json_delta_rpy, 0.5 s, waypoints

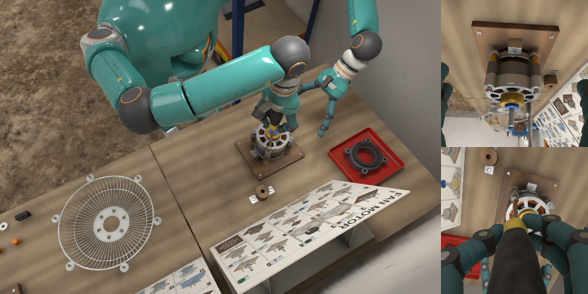R 528 -45 244, 0 1 -100, -100 -4 0, 15, tips 0 -17 145, 12 15 146, -12 16 146. L 527 108 134, -13 -56 -82, 97 -24 1, 126, tips 0 75 146, 12 -74 147, -12 -74 147. Base. Camera 762 -419 930, -36 30 -88, 68 73 -3

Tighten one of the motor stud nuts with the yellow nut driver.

{"right": {"position": {"x": 2.7, "y": -2.0, "z": 0.0}, "rotation": {"roll": 0.1, "pitch": 0.3, "yaw": -67.7}, "grip": 0.00, "thumb": {"thumb_x": 0.0, "thumb_y": 19.9, "thumb_z": -8.9}, "index": {"index_x": 0.0, "index_y": -16.0, "index_z": -6.9}, "middle": {"middle_x": 0.0, "middle_y": -14.2, "middle_z": -6.0}}, "left": {"position": {"x": -0.1, "y": 0.0, "z": -0.2}, "thumb": {"thumb_x": 0.0, "thumb_y": 0.7, "thumb_z": 0.1}, "index": {"index_x": 0.0, "index_y": 1.0, "index_z": -0.3}, "middle": {"middle_x": 0.0, "middle_y": 0.9, "middle_z": -0.4}}, "base": {"forward": 0.0, "left": -0.1, "turn_left": 0.0}}
